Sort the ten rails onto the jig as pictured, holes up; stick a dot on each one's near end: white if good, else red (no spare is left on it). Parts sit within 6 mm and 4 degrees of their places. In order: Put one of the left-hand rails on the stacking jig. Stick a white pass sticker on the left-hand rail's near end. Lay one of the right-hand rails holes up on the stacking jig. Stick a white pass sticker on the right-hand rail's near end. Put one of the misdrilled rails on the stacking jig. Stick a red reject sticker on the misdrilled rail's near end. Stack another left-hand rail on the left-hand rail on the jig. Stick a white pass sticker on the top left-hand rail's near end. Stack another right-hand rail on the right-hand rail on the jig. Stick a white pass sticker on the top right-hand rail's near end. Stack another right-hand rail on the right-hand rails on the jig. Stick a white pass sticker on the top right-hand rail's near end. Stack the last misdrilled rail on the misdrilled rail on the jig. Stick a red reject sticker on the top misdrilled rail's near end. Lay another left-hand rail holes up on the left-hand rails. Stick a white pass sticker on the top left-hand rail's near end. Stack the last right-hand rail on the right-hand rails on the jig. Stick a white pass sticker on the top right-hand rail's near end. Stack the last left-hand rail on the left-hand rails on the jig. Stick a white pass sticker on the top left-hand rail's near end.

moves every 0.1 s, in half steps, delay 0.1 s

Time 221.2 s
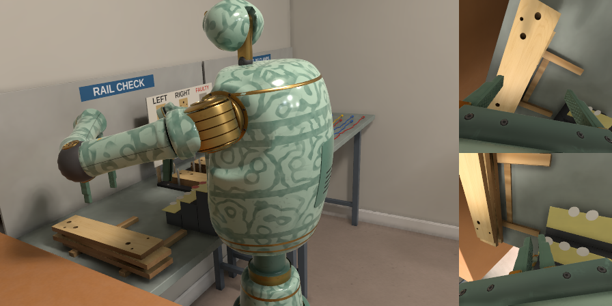C516 R439612560493593463519538591012e493573631 L393608532500600501534499594109e410560461

B506528508
B504520506
B503511503
hold
hold
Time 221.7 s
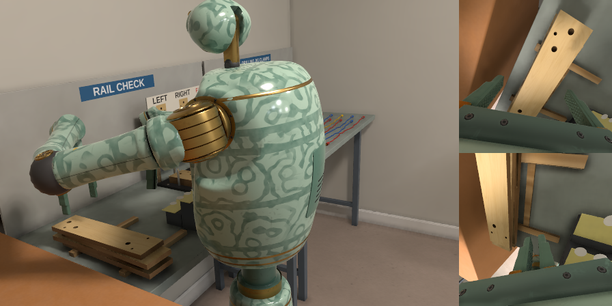C516 R430612546494593463516537591012e482573619 L385608517500600502531499595109e404561447

hold
hold
hold
hold
hold
